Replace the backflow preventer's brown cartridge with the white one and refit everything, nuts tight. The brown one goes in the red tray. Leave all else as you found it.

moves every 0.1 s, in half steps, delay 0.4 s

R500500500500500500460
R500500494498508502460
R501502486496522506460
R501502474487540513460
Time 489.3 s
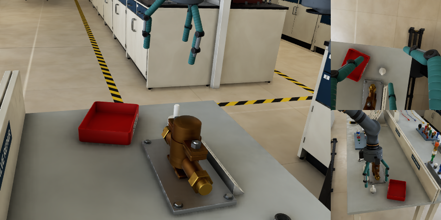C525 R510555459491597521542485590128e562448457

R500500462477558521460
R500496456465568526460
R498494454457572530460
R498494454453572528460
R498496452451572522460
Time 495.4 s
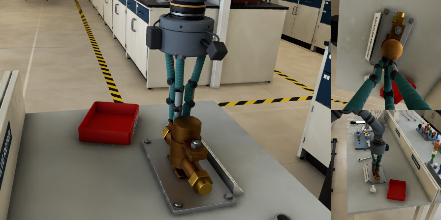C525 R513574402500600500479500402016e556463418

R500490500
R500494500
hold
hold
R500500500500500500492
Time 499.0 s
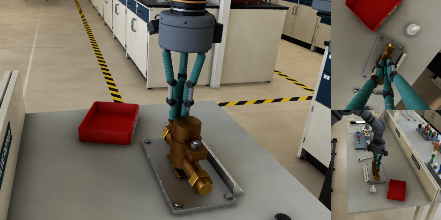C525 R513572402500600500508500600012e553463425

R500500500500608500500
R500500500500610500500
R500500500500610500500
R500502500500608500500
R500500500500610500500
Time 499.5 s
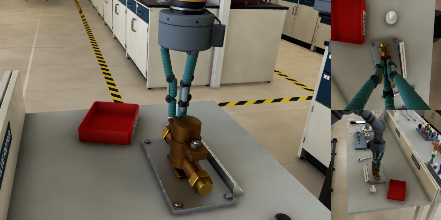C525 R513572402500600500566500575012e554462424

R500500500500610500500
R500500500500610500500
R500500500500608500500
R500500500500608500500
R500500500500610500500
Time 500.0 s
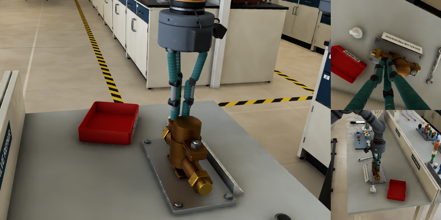C525 R513572402500600500596500474012e555462423

R500500500502610500500
R500500500502610500500
R500502498500608502500
R500502500500608502500
R500500500500608500500
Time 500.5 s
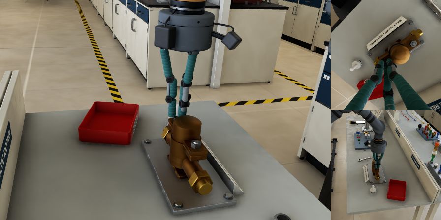C525 R513572402500600499528499404012e555462421

R500500500500610500500
R500500500500610500500
R500500500502610502500
R500500500502610502500
R500500498500608500500e513510489
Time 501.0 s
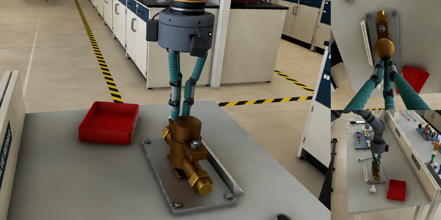C525 R513572402500600500433500426012e557463419

R500500500500608500500
R502500500500610500500
R500500500500610500500
R500500500500602500500
R500500500502564500500
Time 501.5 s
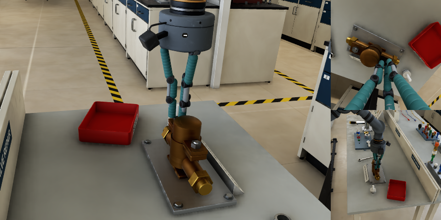C525 R512572402500600500402500518012e559464416

hold
hold
R500500500500500500500
hold
hold
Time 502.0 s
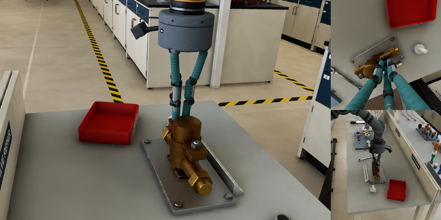C525 R513572402500600500452500588012e560466415

R500508500
R500514500500492500500
R500512500500452500500
R500512500500410500500
R500512500500392498500
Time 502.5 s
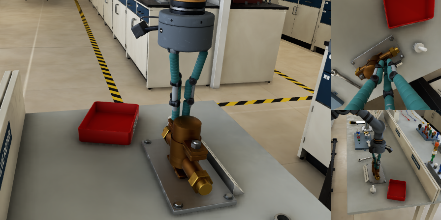C525 R513572402500600500453500588012e561466415

R500512500500388498500
R500512500500386498500
R500512500500386500500
R500512500500386500500
R500512500500386498500
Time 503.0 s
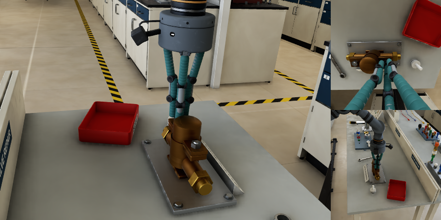C525 R513572402500600500410500543012e559465416

R498512500502386498500
R498512500500386498500
R500512500500386498500
R500512500500386500500
R500512500500386500500
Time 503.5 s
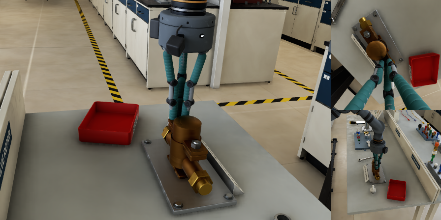C525 R513572402500600500418500443012e558463417

R500512500500384498500
R500512500502386498500
R500512500502386498500
R500512500500386498500
R500512500500386498500
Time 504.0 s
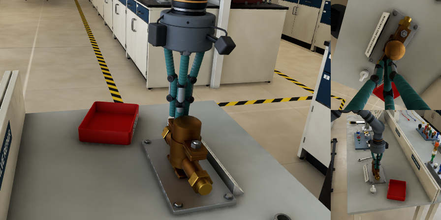C525 R513572402499600500497500400012e556462419

R500512500500386498500
R500514500502386500500
R500514500502386500500
R500514500502386498500
R500514500500386498500
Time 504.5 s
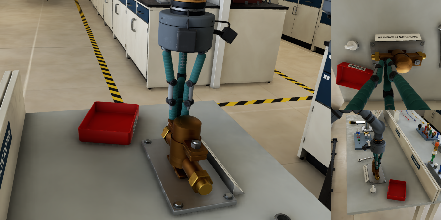C525 R513572402499600500590500457012e555462422

R500514500500386498500
R500514500502386498500
R500514500502386500500
R500514500500386500500
R500514500500394498500
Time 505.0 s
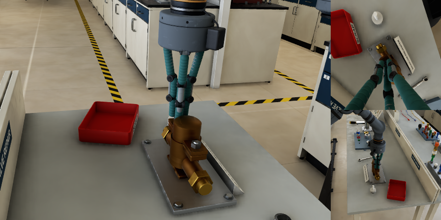C525 R513572402499600499588501548012e554462424

R500514502502434498500
R500514502502474500500
hold
hold
hold
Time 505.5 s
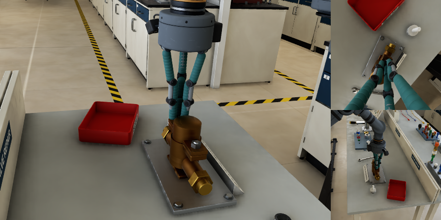C525 R513572402500600499499501600012e553463426

R500506502
R500498502500508498500
R500498502500546500500
R500498500500588500500
R502498498500608500500
R500500498500612500500
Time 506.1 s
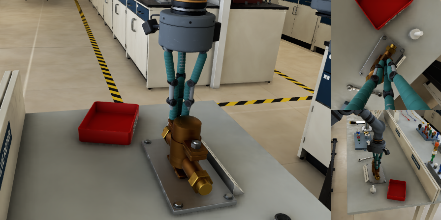C525 R513572402499600500494500600012e554463426

R500500500500612500500
R500500502500612500500
R500500500500612500500
R500502498500612500500
R500502500500612500500
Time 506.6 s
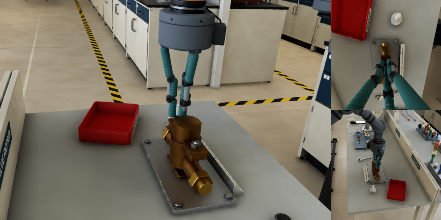C525 R513572402500600500563500578012e554462425

R500500500500612500500
R500500500500612500500
R500500500502612500500
R500500500502612500500e509502484
R500500500500612502500
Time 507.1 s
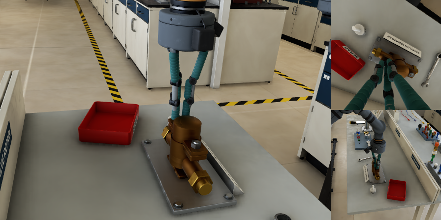C525 R513572402500600500599500484012e554461423

R500500498500612502500
R500500500500612500500
R500500502500612500500
R500502500500610500500
R500500498500610500500
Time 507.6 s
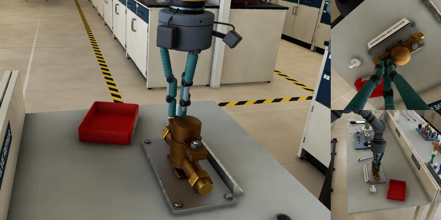C525 R513572402500600500546500411012e556462420

R500500500502612500500
R500500500502612502500
R500500500500612502500
R500500500500612502500
R500500500500612500500
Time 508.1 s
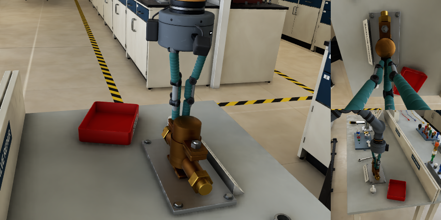C525 R513572402500600499438500422012e557463418

R500500500500612500500
R500500500500612500500
R500500500500612500500
R500500500502604500500
R500500500502566500500
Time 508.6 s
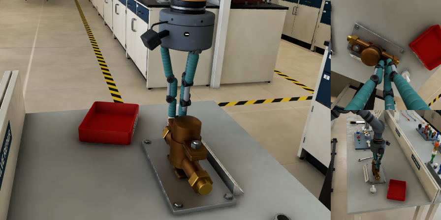C525 R513572402500600500400500504012e559464417

hold
hold
R500500500500500500500
hold
hold
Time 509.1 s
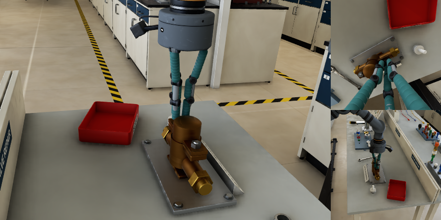C525 R513571402500600500448500585012e560466415

R500508500
R500514500500492500500
R500512500500452500500
R500512500500412500500
R500512500500392498500
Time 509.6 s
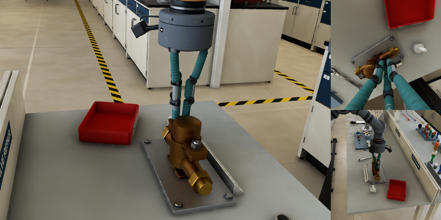C525 R513572402500600500452500588012e560466415

R500512500500386498500
R500512500500384498500
R500512500500386500500
R500512500500386500500
R500512500500386498500
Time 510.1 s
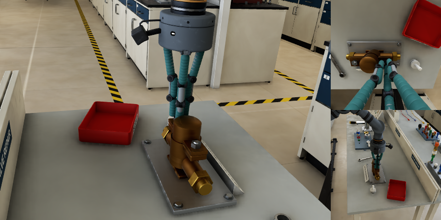C525 R513572402500600500409500541012e559465416

R500512500502386498500
R500512500502386498500
R500512500500386498500
R500512500500386498500
R500512500500386498500
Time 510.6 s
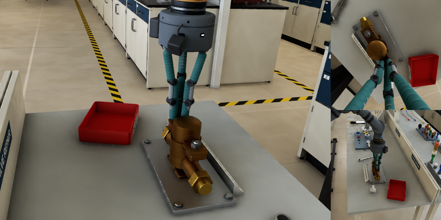C525 R513572402499600500419499442012e557463418

R500512500500386498500
R500512500500386498500
R500512500500386500500
R500512500502386500500
R500512500502386498500
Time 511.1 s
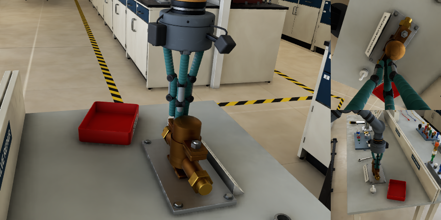C525 R513572402499600500510500401012e556462420

R500512500502386498500
R500514500500386498500
R500514500500386498500
R500514500502386498500
R500514500502386500500
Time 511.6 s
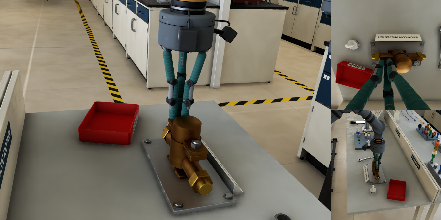C525 R513572402499600500586501450012e555462422

R500514500500386500500
R500514502500386498500
R500514502502386498500
R500514500502386500500
R500514500500394500500
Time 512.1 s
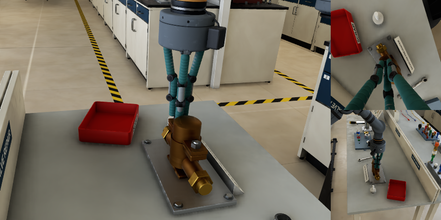C525 R513572402499600500587501550012e554462424

R498514500500432498500
hold
hold
hold
R498506500
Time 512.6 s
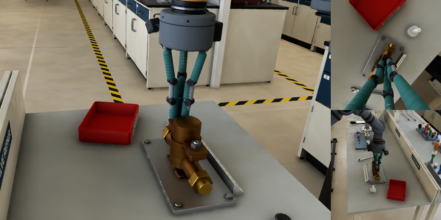C525 R513572402499600499503501600012e554463426

R498498500500506500500
R498498500500542500500
R500498500500582500500
R502498500500602500500
R500498500500604502500e505492486
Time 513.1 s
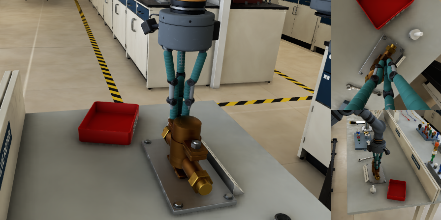C525 R513572402500600500492500600012e553463426

R500500500502606500500
R502502498502606500500
R500502500500604500500
R500500502500604500500
R500500502500604500500
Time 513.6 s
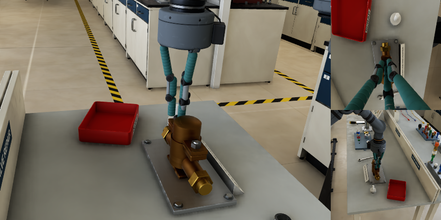C525 R513571402500600499565501576012e554462425

R500500498500604502500
R500500498500606502500
R500500500500606500500
R500500502500604500500
R500500500500604500500
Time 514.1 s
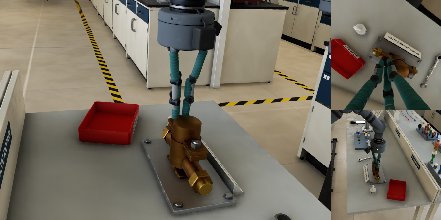C525 R513571402500600500599500488012e555461423

R500500500500604500500
R500500500500604500500
R500500500500604500500
R500502500500606500500
R500502500502606500500
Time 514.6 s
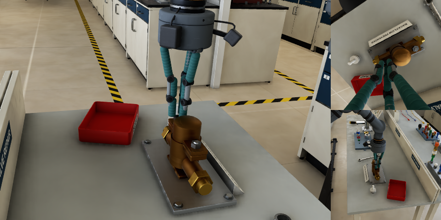C525 R513571402500600500545500411012e556461421

R500500500502604500500
R500500500500604502500
R500500500500604502500
R502500500500604500500
R500500498500604500500
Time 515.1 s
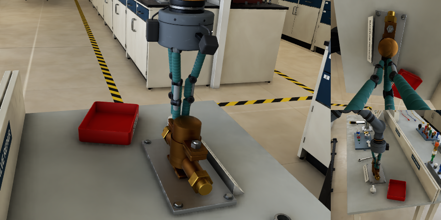C525 R513571402500600500460500408012e557462419

R500500500502606502500
R500500500502606500500
R500500500500604500500
R500500500500604500500
R500500500500604502500
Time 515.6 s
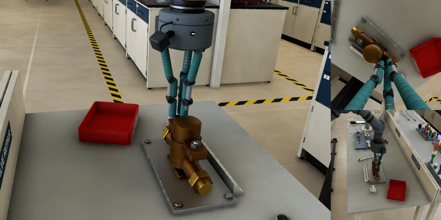C525 R513571402500600500400500491012e558463417

R500500500500598502500
R500500498500562500500
hold
hold
R500500502502500500500
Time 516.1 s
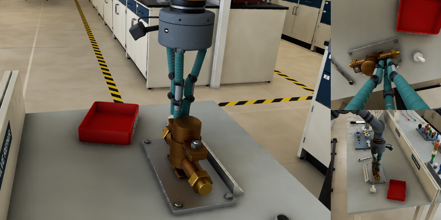C525 R513571402500600500430500571012e560465416

hold
R500500500500500500500
hold
R500502500
R500508500
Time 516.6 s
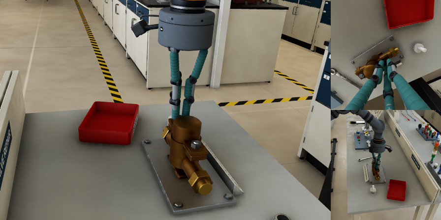C525 R513571402500600500452500588012e560465415

R500512500500492500500
R500512500500454500500
R500512500500412498500
R500512500500390498500
R500512500500386498500
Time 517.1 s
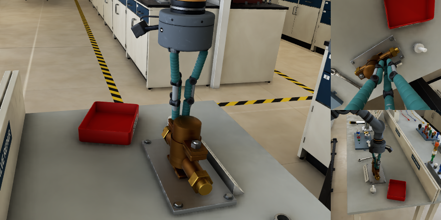C525 R513572402500600500452500588012e560465415

R500512500500386500500
R500512500500386500500
R500512500500386498500
R500512500502386498500
R500512500500386498500
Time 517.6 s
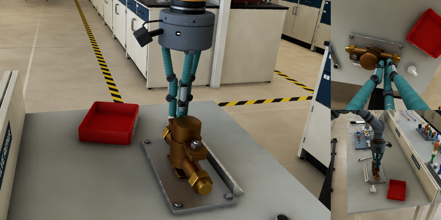C525 R513572402500600500402500522012e559464416

R500512500500386498500
R500512500500388498500
R500512500500386500500
R500512500500386500500
R500512500502386498500
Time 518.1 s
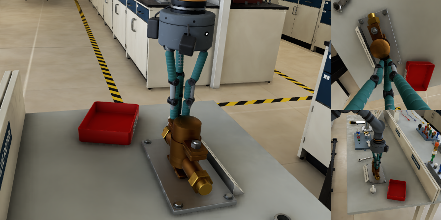C525 R513572402500600500425500434012e557463418

R500512500502386498500
R500512500500386498500
R500512500500386498500
R500512500502386498500
R500512500502386498500
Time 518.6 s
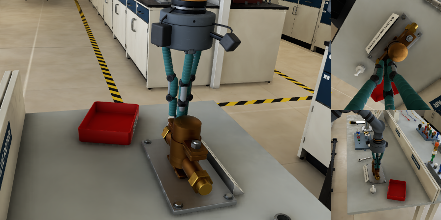C525 R513571402499600500529500404012e556462420

R500512500500394498500
R500512500500432498500
hold
hold
hold
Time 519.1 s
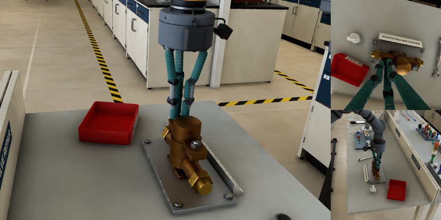C525 R513571402499600500594501467012e555462422

R502506500
R502498500500506500500
R500498500500542500500
R500498500500572500512
R500498500500556500500
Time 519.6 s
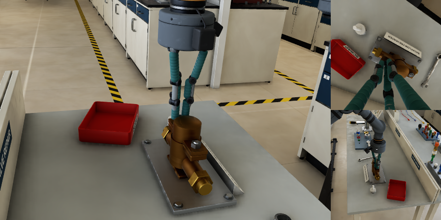C525 R513571402500600500600500496012e554462423

hold
R500500500
hold
R500506500
R500510500
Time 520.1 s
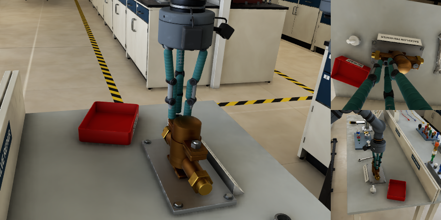C525 R513571402500600500592500460024e555461423

R500510500
R500506500
R500504500
hold
hold
R500500500500500500488
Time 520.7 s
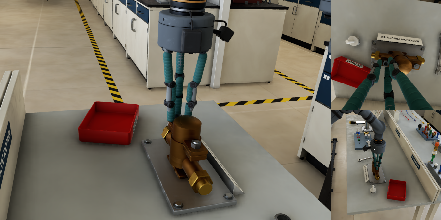C525 R513572402500600500592500460024e554462422

hold
hold
hold
hold
R500500500500500500493
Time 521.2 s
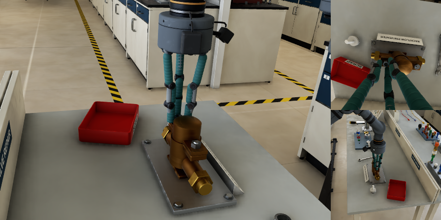C525 R513573402500600500592500460022e554462422

R500500500500500500504
hold
hold
hold
hold
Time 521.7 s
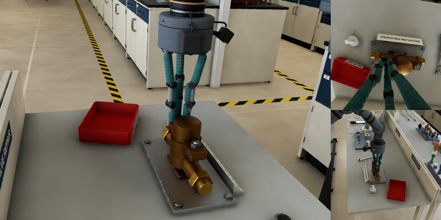C525 R513573402500600500592500460016e554462422

R500488500
R502472502e514486499
R508458510
R517456521
R534484544
R547520566
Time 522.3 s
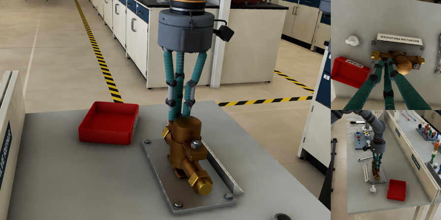C525 R513571402500600500592500460016e554462422

R553546573
R551556568
R549562562
R547564562
R541570554
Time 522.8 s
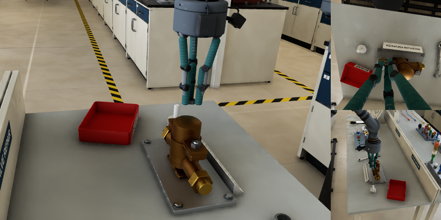C525 R520568413499600500592501460016e560454428

R532570544
R519560525
R506544508
R500530500
R500522498
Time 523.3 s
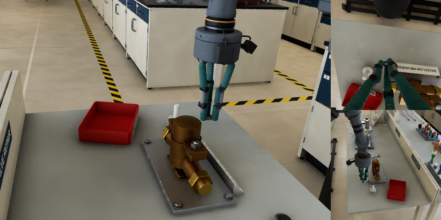C525 R533586429500600500592500460016e555456435

R500512498
hold
R500500500
hold
R500500500500500500510
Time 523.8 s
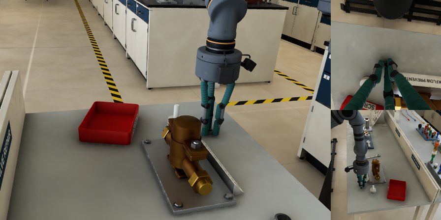C525 R534596431500600500592500460016e548465435

hold
hold
hold
hold
hold
R500472500
